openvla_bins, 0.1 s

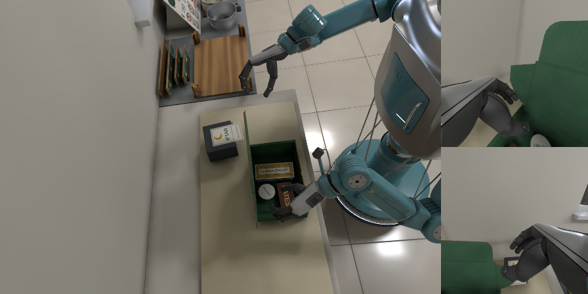R 105 -162 860, -12 91 39, -96 -20 19, 40, tips 15 19 124, 21 73 125, 4 75 125. L 172 151 865, -49 7 87, 51 -79 35, 51, tips 15 -14 125, 21 -80 125, 4 -81 125. Base. Camera 1001, -16 -49 -85

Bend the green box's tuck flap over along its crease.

122 136 114 132 125 116 92 128 132 127 128 125 127 128 127 127 125 139 115 131 125 134 115 128 128 128 128 128 128 128 131 128 128 128 128
